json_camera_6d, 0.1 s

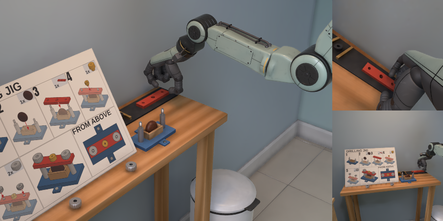R -6 -63 1596, 0 86 51, -77 -33 55, 27, tips 22 24 129, 22 88 130, 8 53 90, -14 48 79. Base. Camera 801, 0 -86 -51
{"arm": {"position": [-0.006, -0.063, 1.596], "rotation": [-0.642, 0.387, -0.662, -0.767, -0.326, 0.553], "gripper": 0.027, "thumb": [0.022, 0.024, 0.129], "index": [0.022, 0.088, 0.130], "middle": [0.008, 0.053, 0.090], "ring": [-0.014, 0.048, 0.079]}, "base": [0.000, 0.000, 0.000]}

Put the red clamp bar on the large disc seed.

{"arm": {"position": [-0.011, -0.048, 1.598], "rotation": [-0.641, 0.388, -0.662, -0.767, -0.326, 0.552], "gripper": 0.027, "thumb": [0.022, 0.024, 0.129], "index": [0.022, 0.088, 0.130], "middle": [0.008, 0.053, 0.090], "ring": [-0.014, 0.049, 0.079]}, "base": [0.000, 0.000, 0.000]}
